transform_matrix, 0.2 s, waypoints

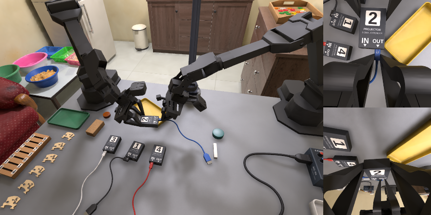R 249 -161 77, -4 54 -84, -99 -10 -2, 44. L 227 -80 78, 10 -39 -92, -99 -13 -5, 10. Camera 673 42 563, -71 -20 -68, -21 97 -7
right matrix: 0.097 -0.994 -0.041 0.249 -0.833 -0.104 0.543 -0.161 -0.544 -0.019 -0.839 0.077; gripper: 0.044
left matrix: 0.094 -0.991 0.099 0.227 -0.913 -0.125 -0.389 -0.080 0.397 -0.054 -0.916 0.078; gripper: 0.010

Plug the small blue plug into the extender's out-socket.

right matrix: 0.089 -0.995 -0.045 0.246 -0.833 -0.099 0.544 -0.159 -0.546 -0.011 -0.838 0.077; gripper: 0.040
left matrix: 0.091 -0.991 0.098 0.225 -0.914 -0.122 -0.388 -0.078 0.396 -0.054 -0.917 0.079; gripper: 0.005
